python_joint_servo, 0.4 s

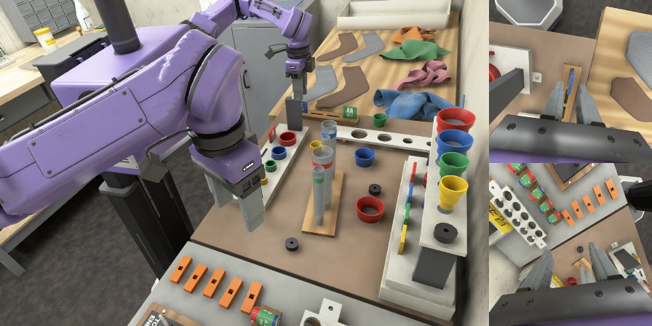R joints 143 72 60 116 -22 -127 27, 412 -315 238, 0 1 -100, -87 50 0, 59. L joints 146 83 34 132 -53 -104 69, 372 311 84, 0 0 -100, 17 99 0, 24. Torso joints 718. Base. Camera 579 -599 583, -35 70 -63, 93 32 -16
right.servo_j([2.493, 1.252, 1.040, 2.017, -0.390, -2.214, 0.467])
right.gripper.move(0.059)
left.servo_j([2.545, 1.441, 0.599, 2.306, -0.920, -1.815, 1.204])
left.gripper.move(0.024)
torso.move(0.718)
base.move(0.000, 0.000, 0.000)

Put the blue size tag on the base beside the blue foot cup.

right.servo_j([2.493, 1.251, 1.039, 2.018, -0.390, -2.214, 0.468])
left.servo_j([2.455, 1.420, 0.558, 2.301, -1.074, -1.672, 1.147])
